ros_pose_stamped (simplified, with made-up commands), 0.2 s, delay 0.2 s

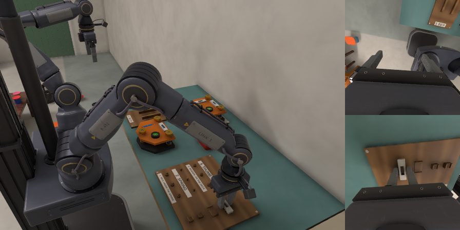R 469 -456 23, 0 0 -100, -100 1 0, 25. L 203 381 276, 0 0 -100, 10 -100 0, 110. Base. Camera 107 -821 663, 35 77 -54, 91 -40 2
right_pose: {position: {x: 0.4688, y: -0.4562, z: 0.0226}, orientation: {x: 0.705, y: -0.709, z: -0.002, w: 0.001}}
right_gripper: {position: 0.0250}
left_pose: {position: {x: 0.2030, y: 0.3812, z: 0.2762}, orientation: {x: -0.999, y: -0.049, z: -0.001, w: 0.002}}
left_gripper: {position: 0.1100}
base: {forward: 0.0000, left: 0.0000, turn_left: 0.000}

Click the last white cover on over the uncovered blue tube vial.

right_pose: {position: {x: 0.4697, y: -0.4564, z: 0.0288}, orientation: {x: 0.705, y: -0.709, z: -0.002, w: 0.001}}
right_gripper: {position: 0.0089}
